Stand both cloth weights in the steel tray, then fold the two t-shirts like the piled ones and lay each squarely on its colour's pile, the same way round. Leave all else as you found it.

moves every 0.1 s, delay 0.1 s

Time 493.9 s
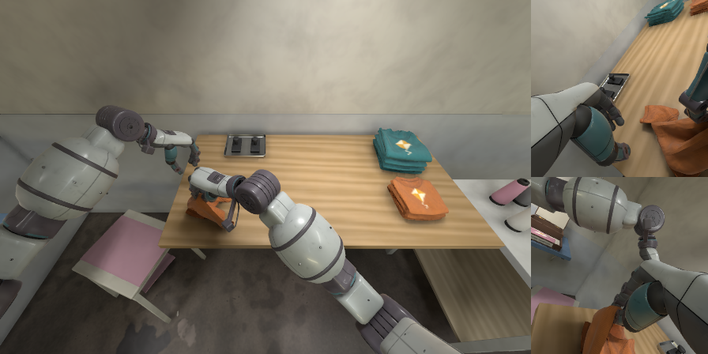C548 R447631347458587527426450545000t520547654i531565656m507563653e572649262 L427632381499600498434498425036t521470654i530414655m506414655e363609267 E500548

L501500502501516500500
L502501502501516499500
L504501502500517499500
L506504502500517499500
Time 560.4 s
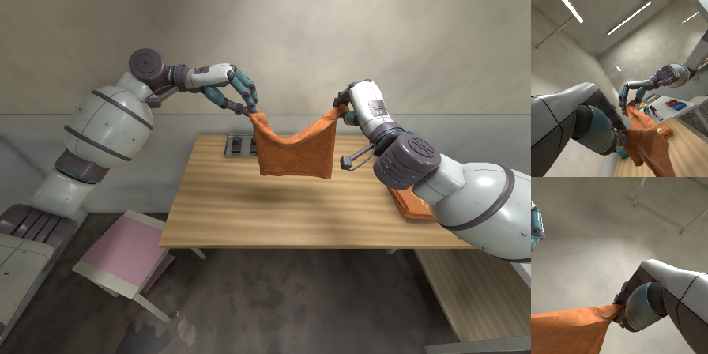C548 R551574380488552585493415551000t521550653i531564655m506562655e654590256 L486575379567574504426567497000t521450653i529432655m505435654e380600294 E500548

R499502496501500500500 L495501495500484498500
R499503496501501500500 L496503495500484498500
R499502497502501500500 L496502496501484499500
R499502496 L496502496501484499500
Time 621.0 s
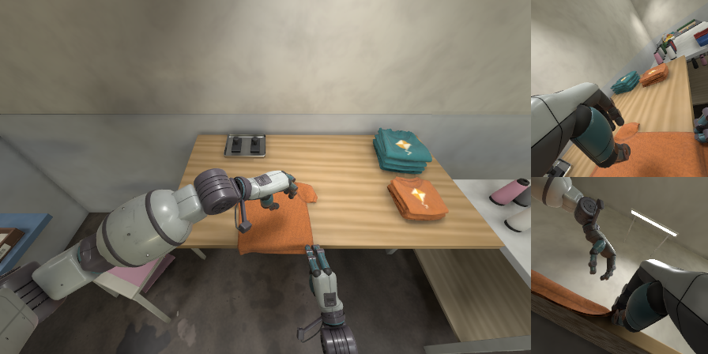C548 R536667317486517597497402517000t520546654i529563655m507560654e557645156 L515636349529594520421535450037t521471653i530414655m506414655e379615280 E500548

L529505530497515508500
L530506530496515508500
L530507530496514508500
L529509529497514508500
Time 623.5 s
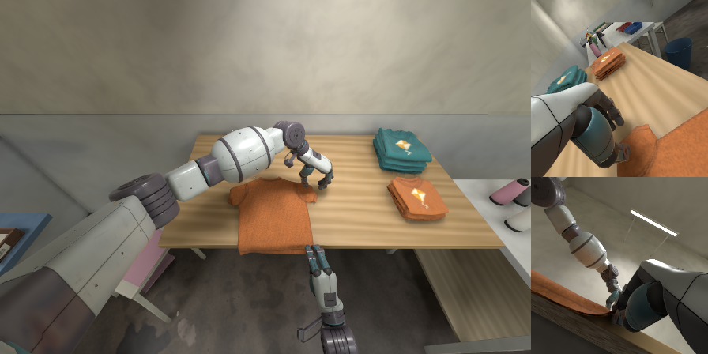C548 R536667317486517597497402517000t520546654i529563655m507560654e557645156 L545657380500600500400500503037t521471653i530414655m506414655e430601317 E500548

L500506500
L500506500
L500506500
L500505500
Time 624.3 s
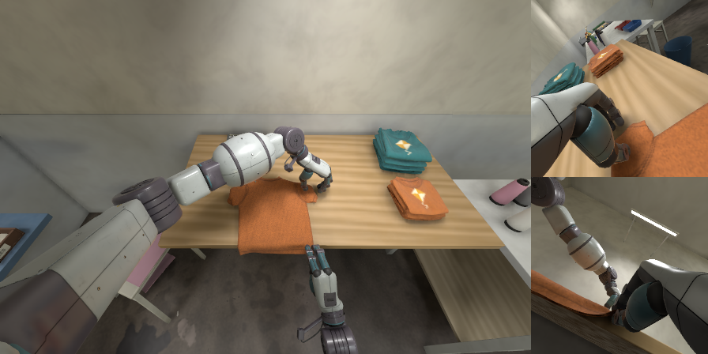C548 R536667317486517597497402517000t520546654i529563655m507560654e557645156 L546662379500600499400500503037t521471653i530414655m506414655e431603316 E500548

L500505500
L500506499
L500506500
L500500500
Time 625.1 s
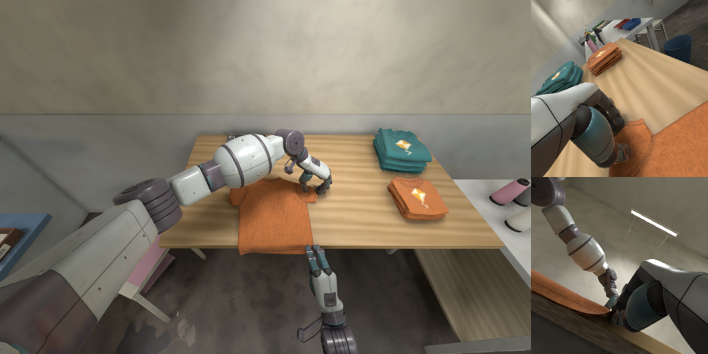C548 R536667317486517597497402517000t520546654i529563655m507560654e557645156 L546664379500600500400500503036t521470653i530414655m506414655e432603316 E500548

hold
Lt500497500i500503500m500503500
L499501501t500494500i500506500m500506500
L498501500t500493500i500506500
L497501500t500494500i500506500m500506500
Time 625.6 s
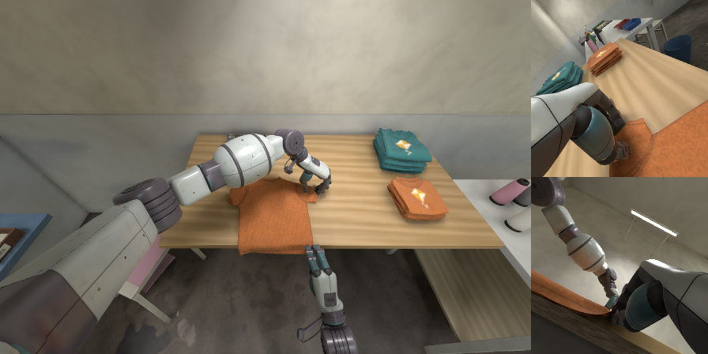C548 R536667317486517597497402517000t520546654i529563655m507560654e557645156 L545664380500600500400500503029t521467654i530418655m506418655e431603316 E500548

L497501500t500494500i500506500m500506500
L497502500t500494500i500506500m500506500
L497503500t500494499i500506499m500506499
L497503501t500493499i500507499m500506499
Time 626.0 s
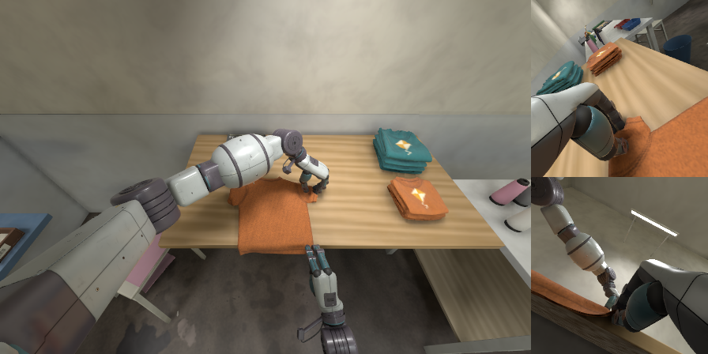C548 R536667317486517597497402517000t520546654i529563655m507560654e557645156 L544664380500600500400500503014t521460654i530426655m506426655e430603316 E500548

L497503501t500493500i500506500m500506500
L497503500t500495500m500505500
L497503500t500494500i500505500m500505500
L497503500t500493500i500506500m500505500
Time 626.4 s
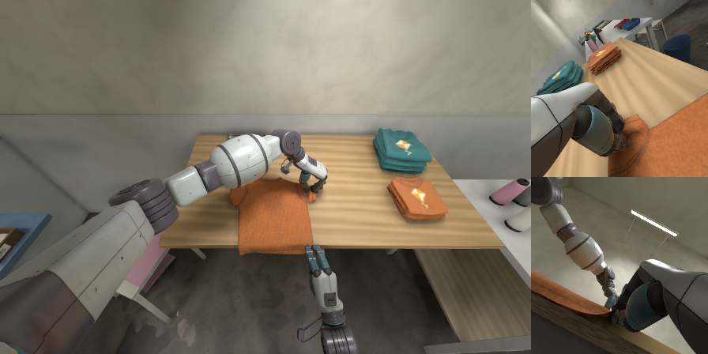C548 R536667317486517597497402517000t520546654i529562655m507560654e557645156 L543664380500600500400500503003t521455654i530431655m506432655e429603316 E500548

L497503500i500506500m500505500
L497504501t500493499i500508499m500505500
L497504501t501490497i500509497m500503498
Lt502479493i499516494m501507496
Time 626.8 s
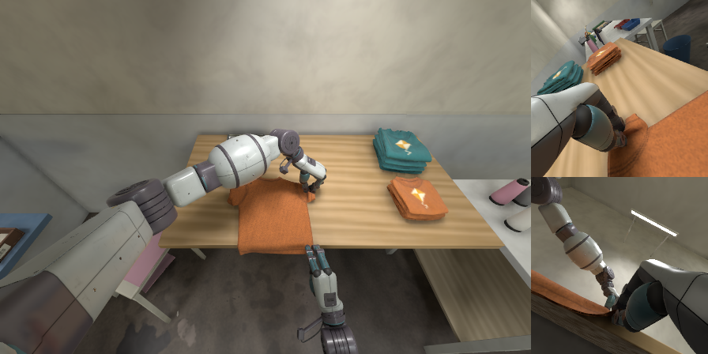C548 R536667317486517597497402517000t520546654i529562655m507560654e557645156 L542664380500600500400500503000t521452655i530433656m505436655e428604316 E500548

Lt504469488i498522491m501510495
Lt504467486i498524490m501511495
hold
L499503501i502525490
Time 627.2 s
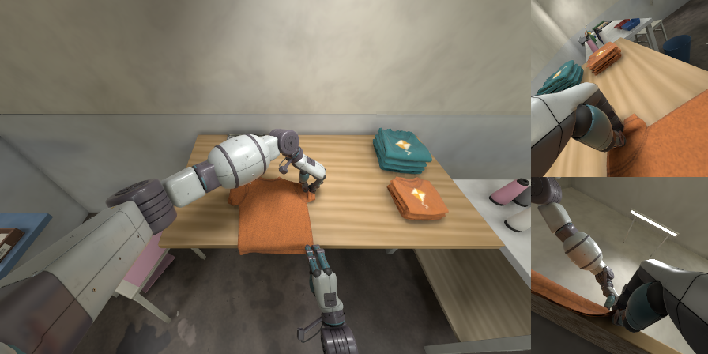C548 R536667317486517597497402517000t520546654i529562655m507560654e557645156 L541664380500600500400500503000t520451654i529432656m505436655e428604315 E500548

hold
hold
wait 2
R500499500500500496500 L499501499500500499500
R500497500500500492500e515498499 L499498499
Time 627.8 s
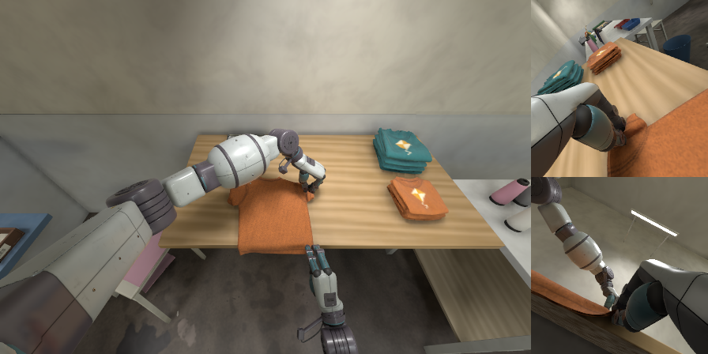C548 R536667317486518597495402517000t520546654i529562655m507560654e558645155 L541664380501600500400501503000t521450654i533434656m505436655e428604315 E500548

R499495500500500488500e525497498 L498494500500500498500
R499494500500500485500e530496499 L498491500500500497500
R498495500500500483500e530496499 L497491499500500496500
R498494500500499483500 L497490500500500496500
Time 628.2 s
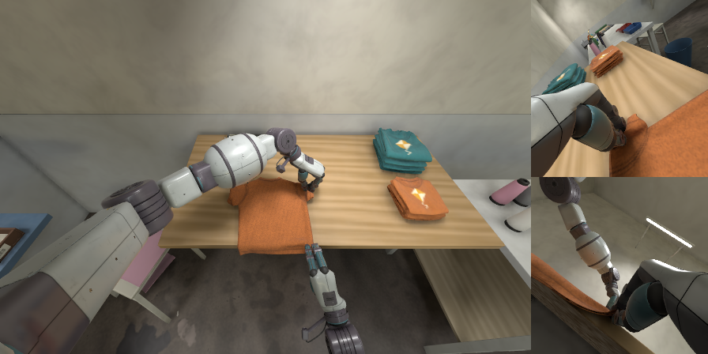C548 R536665317491520598474405517000t520546654i529562655m507560654e569643155 L540660379505600500400505503000t521450654i533434656m505437655e425604314 E500548

R498495499500499483500 L496491500500500496500
R498494500500500483500 L496490500500500496500
R497495500500500484500 L495491499500500497500
R497495500500499484500 L494491500500500497500
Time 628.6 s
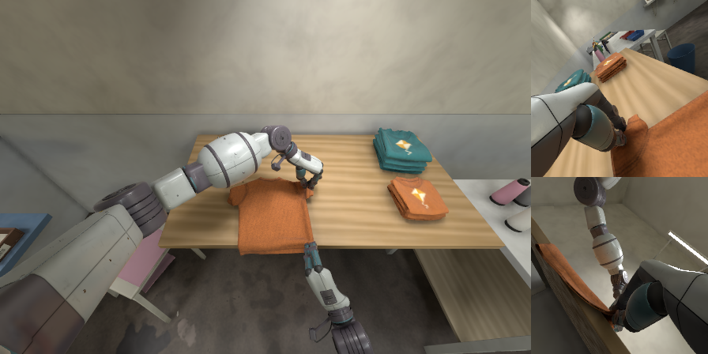C548 R535662317496522598454413517000t520546654i529562655m507560654e574642154 L539657379510600500401510503000t521450654i533434656m505437655e422604313 E500548

R497496499500499483500 L494491500500500496500
R497496499500500483500 L494492500499500496500
R496496500500500484500 L493492500499500496500
R496496500500500484500 L491492500500500496500
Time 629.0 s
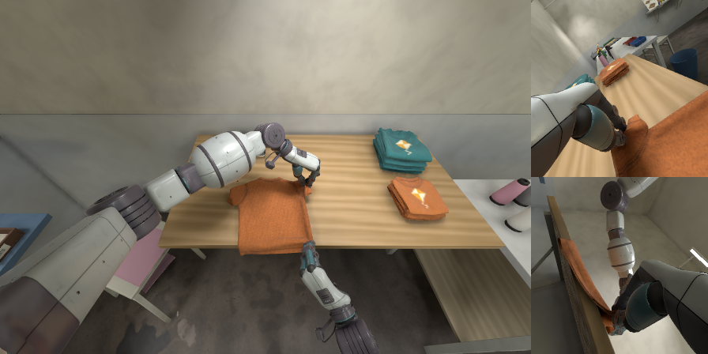C548 R534661316501522598433427517000t519546654i529562655m507560655e580640153 L537653379515599500401515503000t521450654i533434656m505437655e418605312 E500548

R495496500500500483500 L491494500500500497500
R495497500500500483500 L492494500500500497500
R496497500500499484500 L492494500500500496500
R496497500500499484500 L491496500500500496500
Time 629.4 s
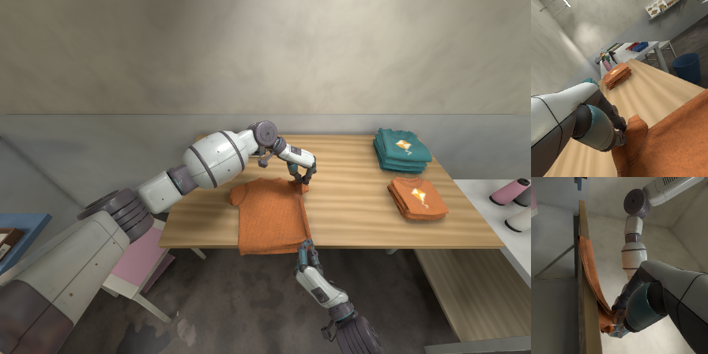C548 R532659316507520598416449517000t519546654i529562655m507560655e588638154 L533649379521598500402521503000t521450654i533434656m505437655e413607309 E500548

R495498500499500483500 L491496500500500497500
R495498500499500483500 L490496500500500497500
R494499499500500484500 L489497499500500496500
R494499499500499484500 L490498499499500496500
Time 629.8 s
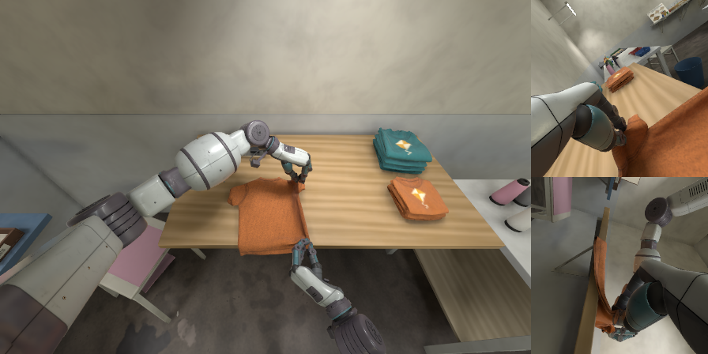C548 R530658316512518598406472517000t519546654i529562655m507560655e596636157 L529648379526597501404526503000t521450654i533434656m505436655e409608306 E500548

R494499500500499483500 L490498500499500496500e491501496
R495499500500500483500 L490499501500500497500
R495501500499500484500 L490501500500500497500
R495501500499500484500 L490500499500500496500
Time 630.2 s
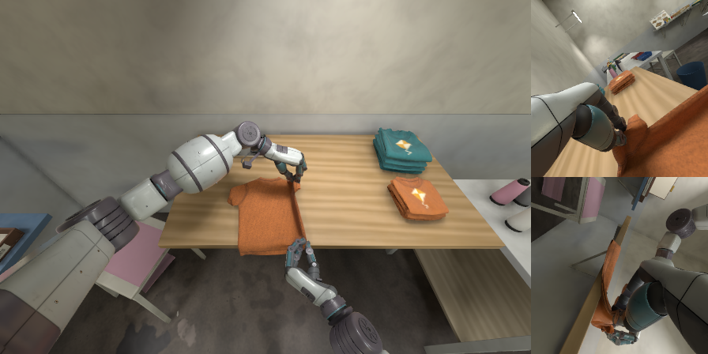C548 R528658316516515598402493517000t519546654i529562655m507561655e604635163 L525647379530595500405530503000t521450654i533434656m505436655e406609305 E500548

R495501500500500483500 L490501499500500496500
R495501499500500483500 L490501500500500496500
R496501500500500483500 L490501500500500497500
R496501500499500484500 L491503500500500497500
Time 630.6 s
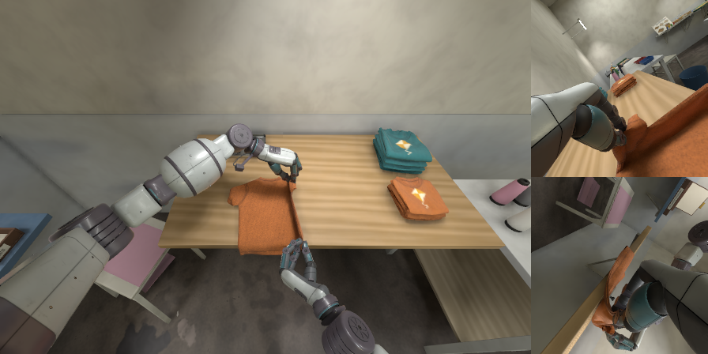C548 R526658316519510598403518517000t519546654i529562655m507561655e615635173 L521647379536593500407536503000t521450654i533434656m505436655e403611301 E500548

R496502500499499484500 L491503500500500496500
R496503500500499483500 L491503500500500496500
R495503500500500483500 L491505500500500497500
R495503500499500484500 L491505500500500497500
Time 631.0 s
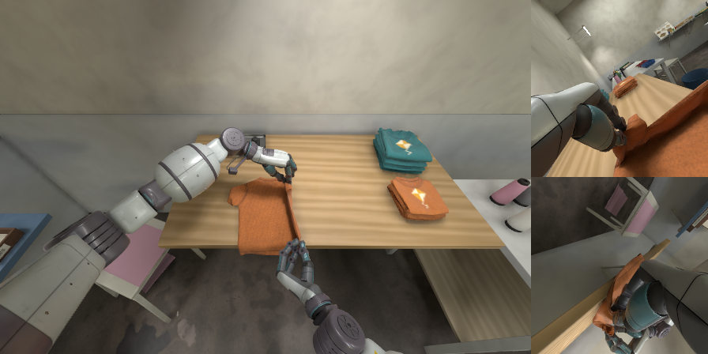C548 R524658316520505598411542517000t519546654i529562655m507561655e621635184 L517648378541591500409541503000t521450654i533434656m505436655e400614298 E500548

R496503500499500484500 L492505500500500496500
R497503500500500483500 L493506499499500496500
R497504500500500483500 L493507500500500497500
R497504500500501484500 L493507500500500497500
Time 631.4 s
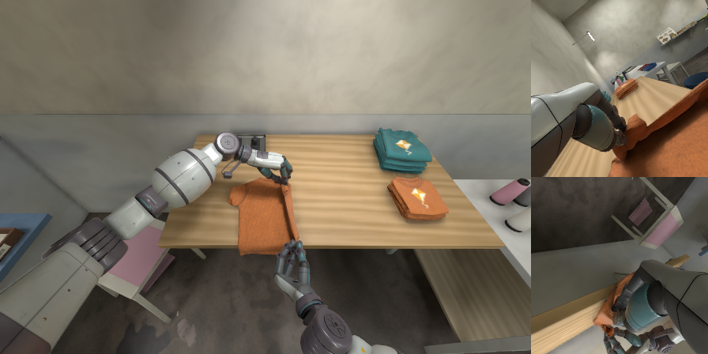C548 R523660316521500598424563516000t518546654i529562655m507561655e620637192 L514650378546589500411546503000t521450654i533434656m505436655e399616295 E500548

R497504500500501484500 L494508499500500496500
R497505500499500483500 L495508499500500496500
R498504500500500483500 L496507500500500496500
R499505500500500484500 L497508500500500497500
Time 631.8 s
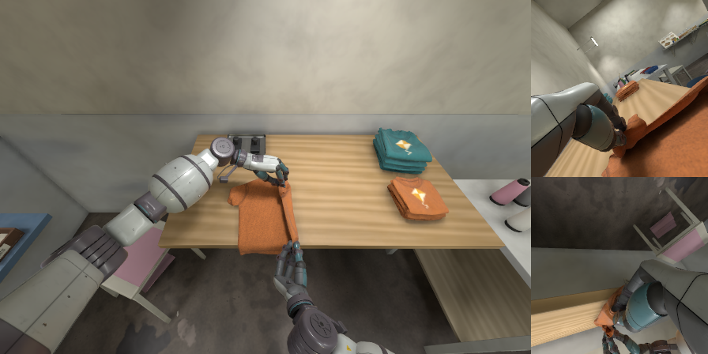C548 R522661316520493598445582517000t518546654i529562655m507561655e615642197 L512654378551586500414551503000t521450654i533434656m505436655e400620291 E500548

R499505500500501484500 L497508500500500497500
R499504500500501484500 L497508500500500497500
R499505500499500485500 L498509499500500497500e502503496
R499504500500500487500 L499507500500500497500e501502497
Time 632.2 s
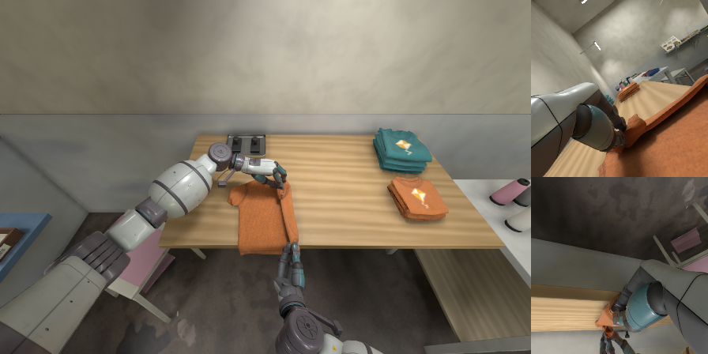C548 R521664316518489598466593517000t518546654i529562655m507561655e611645200 L511658378555583500417555503000t521450654i533434656m505436655e401623289 E500548

R500503500500501490500 L499504500500500498500
R500503499500501493500 L500505499
R500500500500500496500 L500501501500500499500
hold
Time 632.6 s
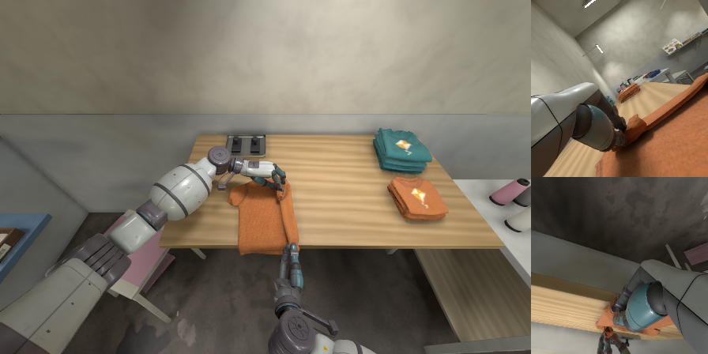C548 R521664316517487598477596517000t518546654i529562655m507561655e609646201 L511659378557582500418557503000t521450654i533434656m505436655e401624288 E500548

hold
hold
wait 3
R498500500 L498501500
R496500500 L495501499
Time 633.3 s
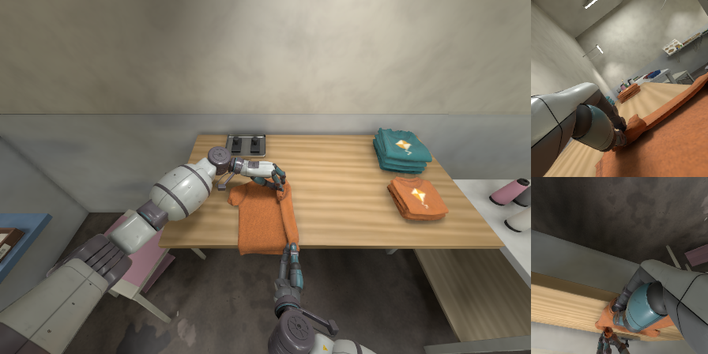C548 R521664316517487598477596517000t518546654i529562655m507561655e608646201 L511659378557582500418557503000t521450654i533434656m505436655e401624288 E500548

R495501500 L493501499
R494501500 L492501500
R493500500 L491502500
R493500500 L491502499
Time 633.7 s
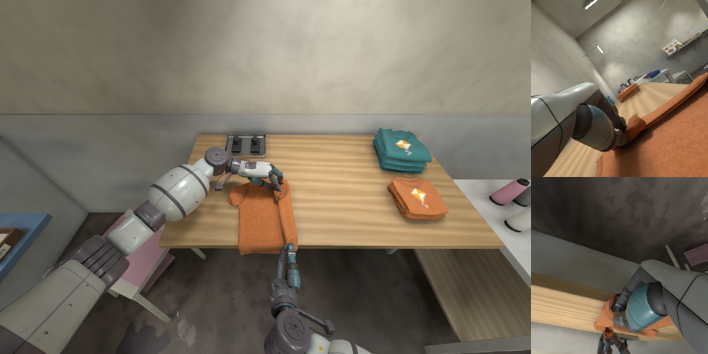C548 R519665316517487598477596517000t518546654i529562655m507561655e606647201 L508660378557582500418557503000t521450654i533434656m505436655e400624287 E500548

R495501500 L494502499
R497500500 L496501500
R498500500
hold
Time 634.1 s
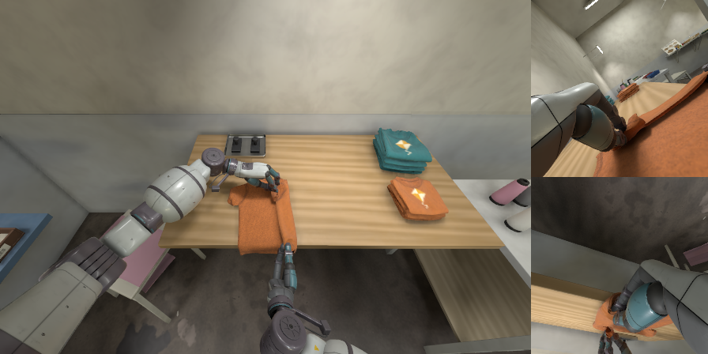C548 R516665316517487598477596517000t518546654i529562655m507561655e604648201 L505660378557582500418557503000t521450654i533434656m505436655e398624286 E500548

hold
hold
R500499500 L500499500500500503500
R500498499t506522491i500488495m499497496 L499498500500500506500t503478491i496514494m501504497
R500497498t504502497i501509501m499511499 L498497500500500509500t502499497i497498498m501491499
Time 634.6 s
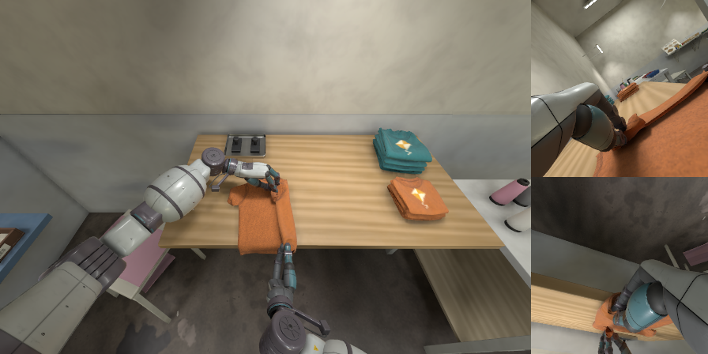C548 R516664316517487598477596517000t518546654i529562655m507561655e604648201 L505660378555584500416555503000t521450654i533434656m505436655e397622287 E500548

R500498497t503485500i501521501m499522500 L497498499500500511500t501515500i498491498m501484500
R500498496t504484500i500524501m500520501 L496498500500500512500t502519500i499483500m501487499
R500498494t502483501i500520499m500515501 L494500500500500513500t501520500i499482499m500487500
R500498491t501493500i500510498 L493499500500500514500t500508500i499490500m500493500
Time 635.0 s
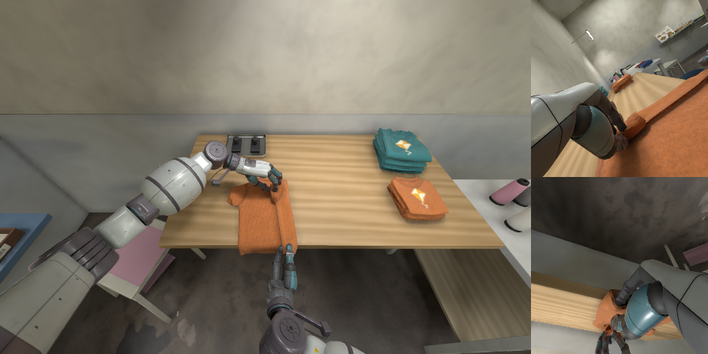C548 R516664315517487598477596517022t521536653i530577656m505580654e604648201 L503660378542591500409542503016t521461653i530425654m506423654e395618290 E500548

R500498489t500499500i500503499 L492500500500501514500t500501500i500498500m500496501e492479514
R500498487 L490499500500501513500i500502500
R500498485e504497493 L488497500500500512500
R501498483 L487494500500500511500i500501500
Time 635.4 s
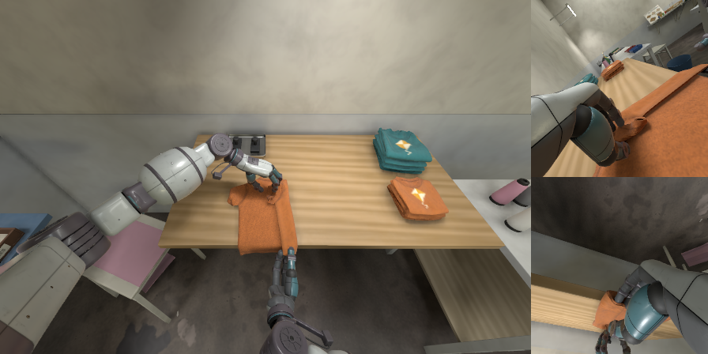C548 R516663310517487598477596517036t522529653i530586654m506586655e605647197 L499660378523597500403523503032t521468653i530416655m506416655e391610296 E500548

R501498483 L486490499500500509500
R502497484 L486486497500500508500
R503496486 L488483495500500507500
R502497492 L493489497
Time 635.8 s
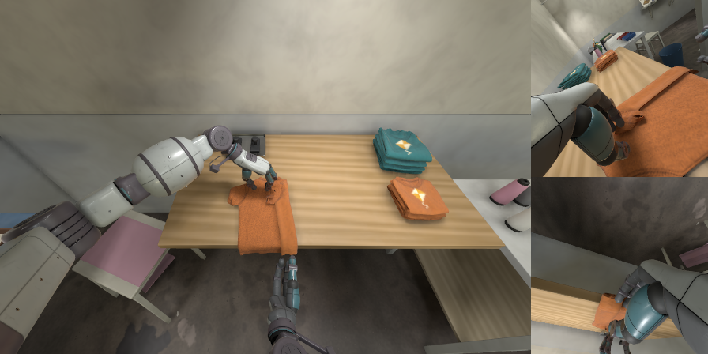C548 R517661302517487598477596517036t522530653i530586654m506586655e608645192 L491655377508600500400508503031t521468653i530417655m506416655e387602299 E500548

hold
R500500500 L500501500
hold
R500500500 L500499500500500501500
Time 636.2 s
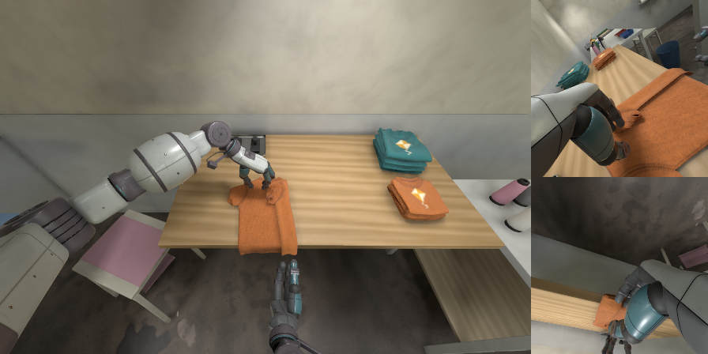C548 R518661301517487598477596517036t522530653i530586654m506586655e608645191 L490653376506600500400506503031t521468653i530417655m506416655e386601298 E500548

hold
hold
R501499499500500504500 L498498499500499499500t500502500i500497500m500498500
R503498498500500509500 L496495499500496498500t500506500i500494500m500494500
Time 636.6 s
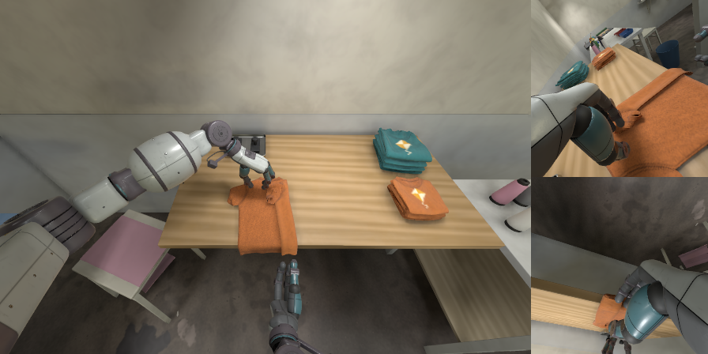C548 R518661301517487598476596517036t522530653i530586654m506586655e609644191 L490653376505600500400505503031t522468653i530417655m506416655e386601299 E500548

R505496496500500513500 L494491498500494497500t500509500i500491500m500491500
R506496495500500516500 L493489496501493496500t500511500i500490500m500490500
R507495496500500518500 L491488495501492496500t500511500i500489500m500489500
R507495497500500518500 L491489495501492496500t500508500
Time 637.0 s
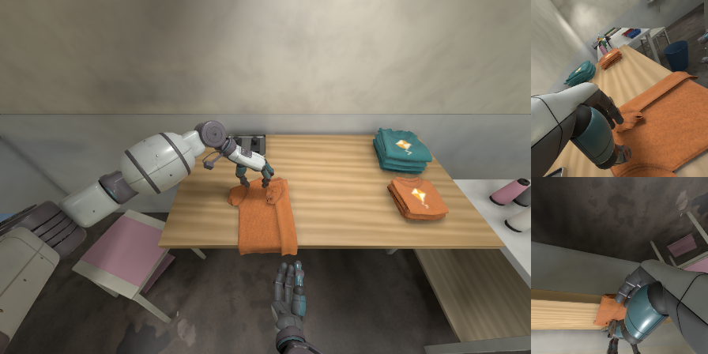C548 R519660299520490598460590517036t522530653i530586654m506586655e613641189 L488649375509600501401509495048t521476653i530408655m506407655e381601295 E500548

R507494498500500518500 L491490495501492497500t500505500
R507495498500500518500 L492490494500492497500
R507495498500499518500 L493490493500492496500
R507494499501499518500 L493492492501492496500e483496485
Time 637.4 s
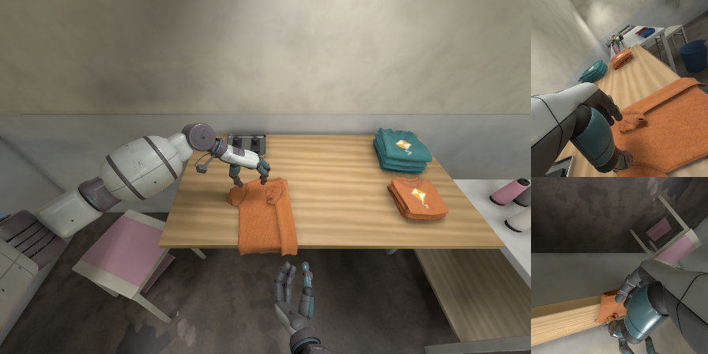C548 R523658298522497598437576517036t522530653i530586654m506586655e622634186 L485645373514599504402514483063t521484653i530400655m506400655e374600289 E500548

R507494499501500518500 L493492492501492496500
R507494499500500517500e516484494 L492492491501492496500
R507495499500500517500e515484493 L492495490500492496500
R507494500501500518500e512485489 L493495491500492496500
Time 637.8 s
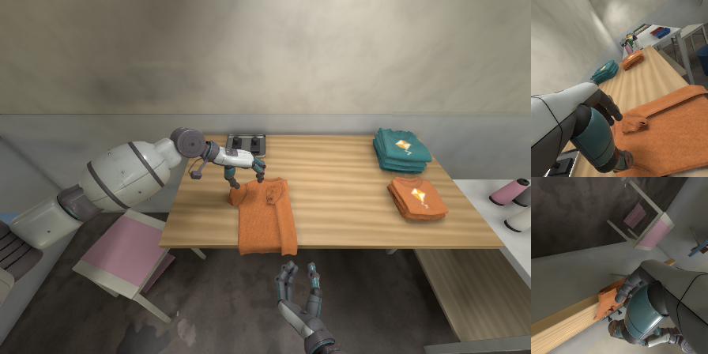C548 R526655298522503598417553517036t521530653i530586654m506586655e631625182 L481641369519598507407520470064t521484653i530400655m506400655e365599280 E500548

R507494500500500518500e508486484 L493497491501492497500
R507494500500500518500e504488481 L493499490501492496500
R507493500500502517500 L493498490503492495500
R506494500500503517500 L493501487504492494500
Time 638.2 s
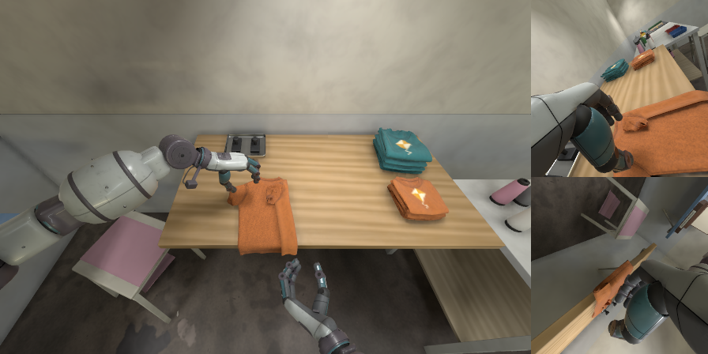C548 R529653298520509598407531517036t521530653i530586654m506586655e633621177 L479639365523597511412525460064t521484653i530400655m506400655e361599274 E500548

R507493502499504517500 L492501486505491494500
R507493503499505517500 L492501485506491494500
R507493504499505517500 L493501484506491493500
R508493504499505517500 L492501482506491493500
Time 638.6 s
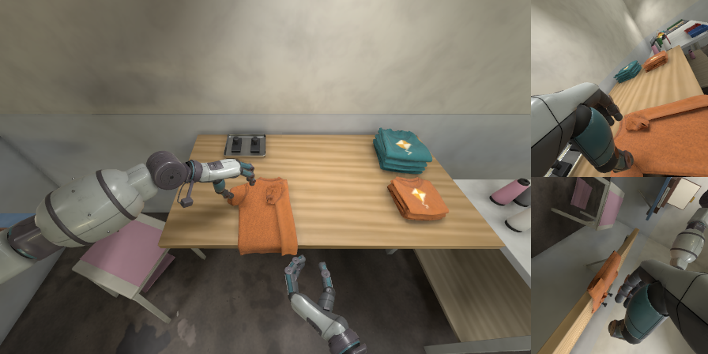C548 R532650299523517596403504523036t521530653i530586654m506586655e626620163 L476639359530593523422537451064t521484653i530400655m506400655e353600259 E500548

R508493505499505517500 L492501481506491494500
R508493506499505517500e469505472 L493501481506491494500
R508492507499505517500 L493502480506491494500
R508492507499505517500 L493502480506491494500e499516457
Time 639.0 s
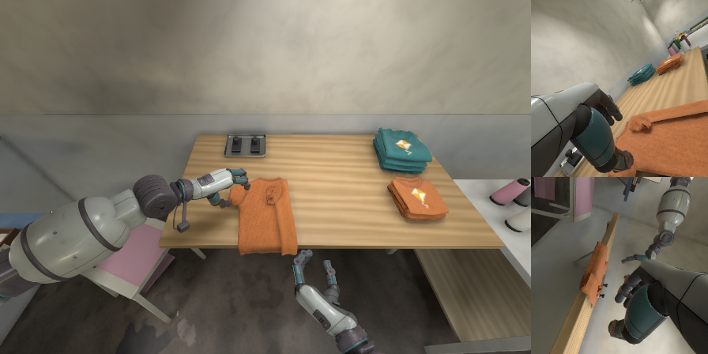C548 R536647301524526594407479529036t521530653i530586654m506586655e614622151 L473639352535587535433549444064t521484653i530400655m506400655e350606242 E500548

R508492507498505517500 L493502479506491494500e502517456
R507492508499505517500 L493501479507491494500e507521452
R507492509499505517500 L495502479506491494500e513527448
R506492509498505517500 L495502478506491493500e521532444
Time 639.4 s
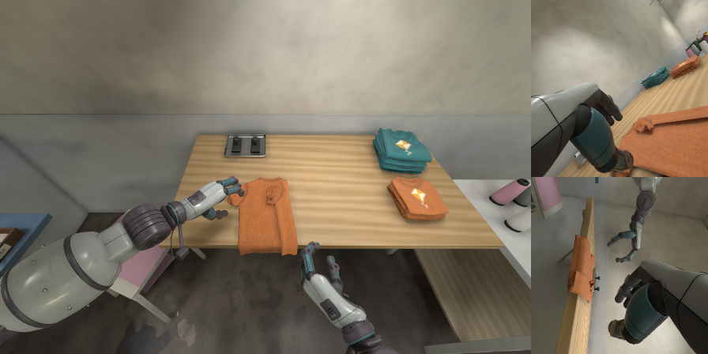C548 R539644304522535591418457537036t521530653i530586654m506586655e598626143 L470640343538580547446560442064t521484653i530400655m506400655e353614222 E500548

R505492510499505517500 L496502479506491494500
R504493510499505516500 L497502481506491495500
R501495506499503510500 L497501488504494497500
L499502496
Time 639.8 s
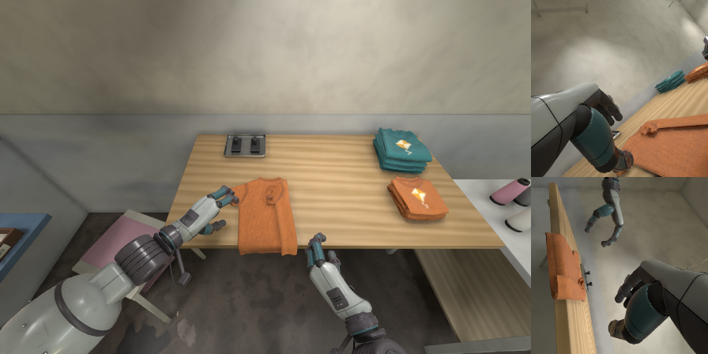C548 R541641308519542589433440543036t521530653i530586654m506586655e590629143 L469639334538572558459570441064t521484653i530400655m506400655e364626200 E500548

hold
hold
hold
hold
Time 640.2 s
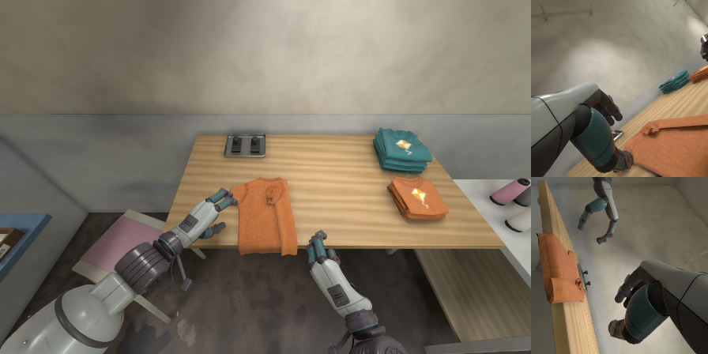C548 R541641308519542589434439543036t521530653i530586654m506586655e590629142 L469639334538572559459570441064t521484653i530400655m506400655e364626200 E500548

R501500499
hold
hold
hold
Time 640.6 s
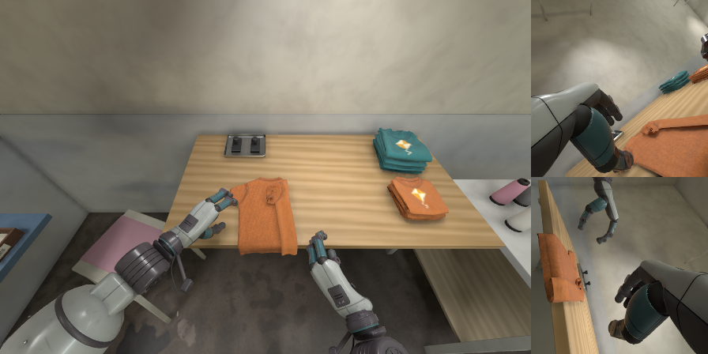C548 R541641308519542589433439543036t521530653i530586654m506586655e589629142 L469639334538572559459570441064t521484653i530400655m506400655e364626200 E500548

Le504503497
Le510508493
Le515511490
Le517513489
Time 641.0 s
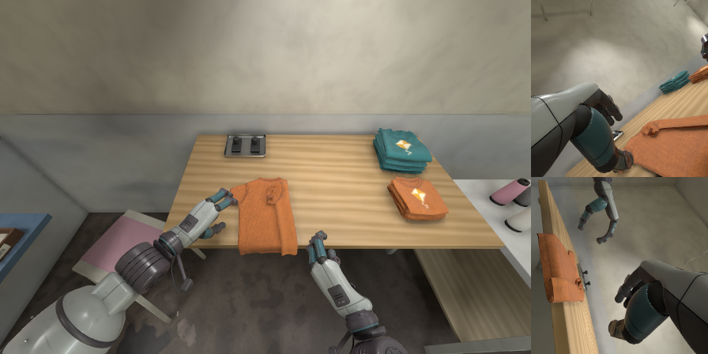C548 R541641308519542589433439543036t521530653i530586654m506586655e589629142 L469640334538572559459570441064t521484653i530400655m506400655e366628199 E500548

Le518513488
Le520514488
Le522514488
R500499502500501503500 L499501496501498498500e525515481
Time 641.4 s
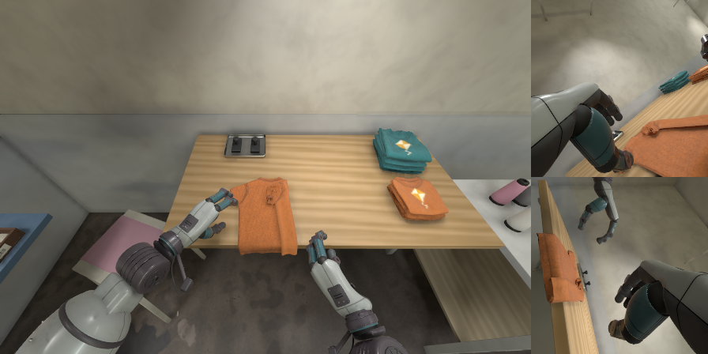C548 R541641308519542589433439543036t521530653i530586654m506586655e589629142 L469640335538572559459570441064t521484653i530400655m506400655e374633194 E500548

R501496506499503510500 L499501488503494496500e531513466
R501493509497503513500 L499502484505493495500e532510460
R500492509495500509500 L500501485505494497500e525505467
R501495509493498505500 L502502489504496498500e518502475
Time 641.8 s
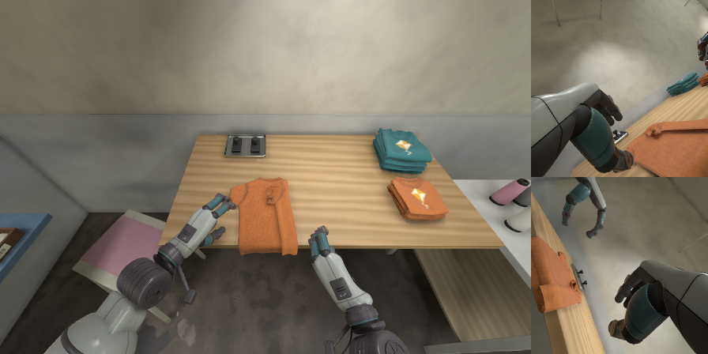C548 R542639311515547587444432547036t521530653i530586654m506586655e589631145 L469640330537566565467575442064t521484653i530400655m506400655e386638182 E500548

R501496510493497503500e561492539 L502502491504497499500e515500479
R498495511492496504500e557492544 L501504489505496499500e515499477
R495493516489494505500e563490561 L502507483506495498500e519498471
R494491522486493505500e564487576 L504509478508494497500
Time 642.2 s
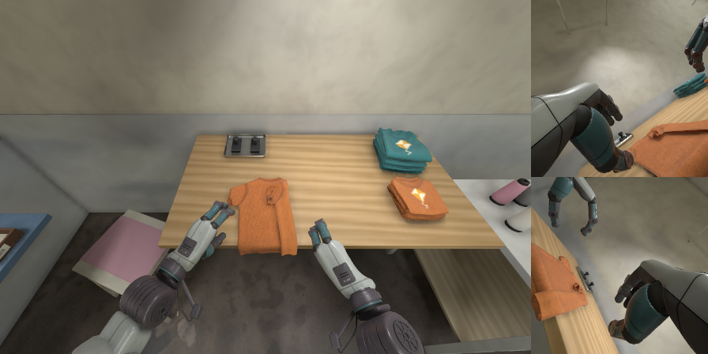C548 R540637316506560580445435553036t521530653i530586654m506586655e623627170 L469641324534560573473580447064t521484653i530400655m506400655e396638168 E500548

R493490528484493506500e550488579 L506512477508494497500
R491490530484493507500e533492574 L507514478508494497500
R488490531484493507500e520496569 L506515478508494497500
R486491531484493506500e510500565 L505517478508494496500
